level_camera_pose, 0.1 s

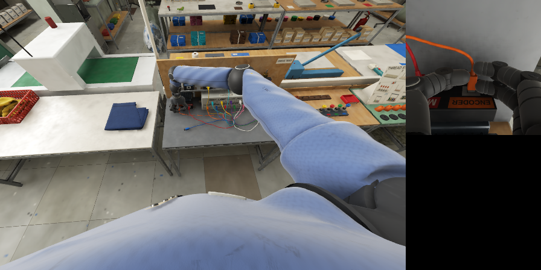R -198 856 758, -7 99 12, -100 -6 -8, 5, tips 0 -17 159, 15 8 160, -15 14 159. Base. Camera 879, 0 85 52, 100 0 0
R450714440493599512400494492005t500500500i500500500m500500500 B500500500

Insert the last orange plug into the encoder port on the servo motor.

R450714440493599512400494492000t500515491i500488494m500489494
